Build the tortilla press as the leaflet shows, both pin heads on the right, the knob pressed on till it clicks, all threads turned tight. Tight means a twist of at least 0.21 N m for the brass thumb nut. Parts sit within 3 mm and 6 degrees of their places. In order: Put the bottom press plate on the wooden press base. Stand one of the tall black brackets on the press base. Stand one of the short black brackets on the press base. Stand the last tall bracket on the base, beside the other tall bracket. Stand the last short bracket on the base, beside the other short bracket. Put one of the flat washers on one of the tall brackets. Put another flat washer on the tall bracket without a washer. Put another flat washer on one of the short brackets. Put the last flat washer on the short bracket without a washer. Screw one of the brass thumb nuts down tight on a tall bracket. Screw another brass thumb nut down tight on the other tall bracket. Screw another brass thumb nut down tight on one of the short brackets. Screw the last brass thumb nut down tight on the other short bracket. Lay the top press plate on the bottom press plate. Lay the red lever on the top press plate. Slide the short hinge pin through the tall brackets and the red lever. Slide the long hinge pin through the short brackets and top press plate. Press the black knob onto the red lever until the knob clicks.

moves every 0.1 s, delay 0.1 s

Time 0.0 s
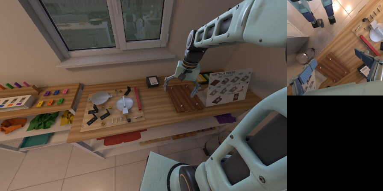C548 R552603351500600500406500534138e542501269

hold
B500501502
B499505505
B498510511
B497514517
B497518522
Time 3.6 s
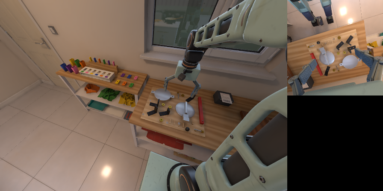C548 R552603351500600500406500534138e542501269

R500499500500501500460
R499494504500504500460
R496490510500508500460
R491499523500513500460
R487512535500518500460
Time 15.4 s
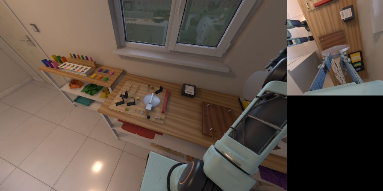C548 R652561351501600500537499593031e595537302

hold
hold
hold
R502504498
R505511495
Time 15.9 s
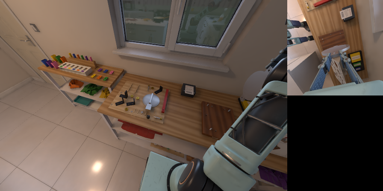C548 R652561351501600500537499593031e595537301

R508519492
R513527489
R517536487
R518541485499500501500
R520543484
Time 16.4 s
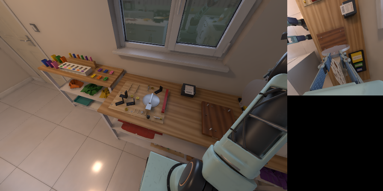C548 R658575347501600501537498593031e587527298

R520542485499501500500
R517539486
R514535488
R512530490
R510526492
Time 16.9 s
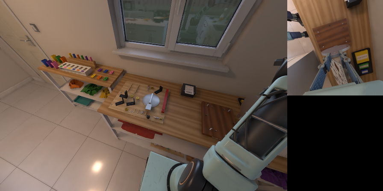C548 R668598339501600500537499593031e590529297

R507520495
R505515496
R503510497
R502505498
hold
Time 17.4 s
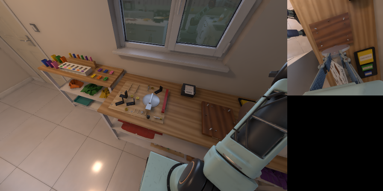C548 R672611336500600500538500593031e593532298

R499498500
R499497500500500500500
hold
R500498499
R503501498
